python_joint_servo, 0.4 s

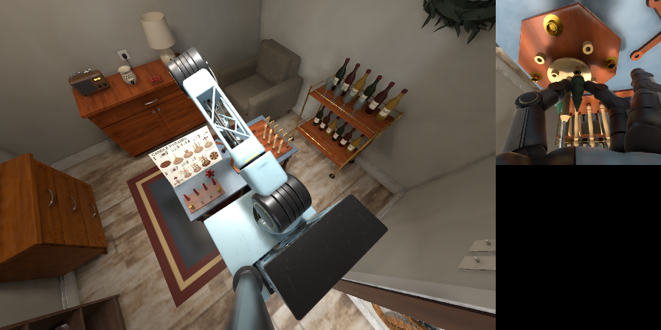R joints -4 66 -15 111 -44 9 55, 586 -185 119, -6 -34 -94, 97 -23 2, 19, tips 0 -23 175, 30 100 175, 0 19 177, -30 103 173. Torso joints 757. Camera -6 166 1150, 40 -28 -87, -57 -82 0
arm.servo_j([-0.068, 1.149, -0.264, 1.937, -0.769, 0.155, 0.956])
arm.gripper.move(0.019)
arm.move_thumb(0.000, -0.023, 0.175)
arm.move_index(0.030, 0.100, 0.175)
arm.move_middle(0.000, 0.019, 0.177)
arm.move_ring(-0.030, 0.103, 0.173)
torso.move(0.757)

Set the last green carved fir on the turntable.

arm.servo_j([-0.072, 1.167, -0.269, 1.931, -0.766, 0.136, 0.961])
arm.gripper.move(0.004)
arm.move_thumb(0.000, 0.002, 0.164)
arm.move_middle(0.000, -0.020, 0.156)
arm.move_ring(-0.030, 0.108, 0.170)
